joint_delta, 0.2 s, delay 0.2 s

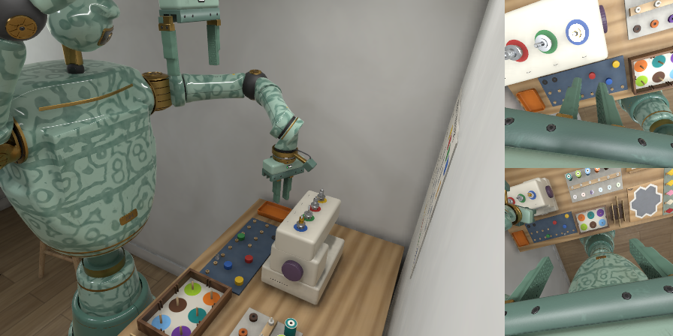R joints 149 -1 -104 57 -90 137 -172, 381 11 712, 6 0 -100, 0 -100 0, 110. L joints 98 50 -100 100 121 -98 52, 474 265 316, 2 0 -100, -47 -88 -1, 22. Torso joints 430. Base. Camera 801 -520 847, -42 78 -46, 87 50 4

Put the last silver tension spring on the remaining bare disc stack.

R500499500499500500500500 L426584489691384552447500 B500500500
